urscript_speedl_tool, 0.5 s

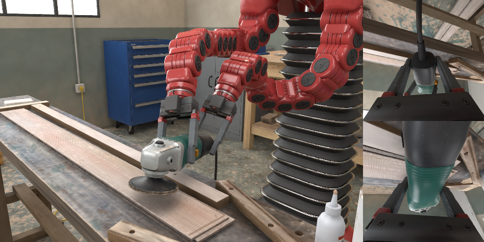R -15 276 665, -8 80 -60, 89 -21 -40, 66. L 51 296 801, -44 75 -50, 86 18 -48, 56. Camera 355, 0 27 96, 100 0 0

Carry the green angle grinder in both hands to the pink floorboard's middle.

speedl(in_tool([-0.004, 0.002, -0.007, 0.00, 0.00, 0.00]), a=5) # right
rq_move(77) # right
speedl(in_tool([-0.001, 0.001, 0.000, 0.00, 0.00, 0.00]), a=5) # left
rq_move(108) # left
